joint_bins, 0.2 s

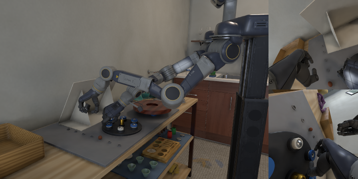R joints -21 62 -74 31 31 -35 -1, 634 164 44, 44 -24 -87, 47 88 0, 25, tips 17 19 107, 17 74 107, 6 43 72, -10 42 62, -21 39 57. L joints 27 55 -38 56 27 -67 6, 687 284 138, -2 0 -100, -100 -2 2, 9, tips 18 -30 106, 18 -64 108, 6 -43 74, -10 -41 66, -22 -39 59. Torso joints 650. Base. Camera 269 1132 455, 22 -96 -20, -97 -22 1

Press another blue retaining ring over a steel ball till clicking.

131 129 128 135 128 123 128 44 128 134 128 128 122 128 128 128 129 128 127 131 128 128 129 128 128 128 128 128 128 128 24 128 128 128 128 128 128 128 128 128 128 128 128 128 128 128 128 128 128 128
